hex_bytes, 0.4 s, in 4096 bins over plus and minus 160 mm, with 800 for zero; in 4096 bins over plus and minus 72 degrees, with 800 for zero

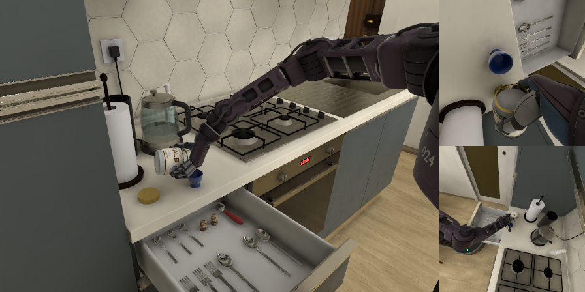R -124 437 734, -94 31 13, 16 75 -64, 64, tips 13 3 105, 18 79 106, 4 80 105, -10 78 102, -23 78 91. Camera 1422, 0 47 88, 100 0 0

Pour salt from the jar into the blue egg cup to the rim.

8608157C18FB6F68C1667800800800800800800800800800800800800800800800
